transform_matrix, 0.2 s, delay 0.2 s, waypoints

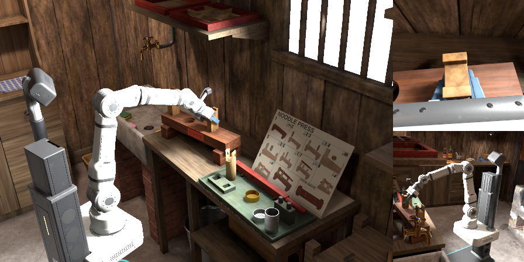R 644 -114 173, 68 -5 -73, -8 -100 0, 28. Camera -791 -1380 1129, 64 61 -47, 67 -74 -5
matrix: 0.726 -0.081 0.683 0.644 -0.060 -0.997 -0.054 -0.114 0.685 -0.002 -0.729 0.173; gripper: 0.028

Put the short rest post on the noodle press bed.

matrix: 0.724 -0.081 0.686 0.645 -0.065 -0.997 -0.049 -0.114 0.687 -0.009 -0.726 0.168; gripper: 0.013
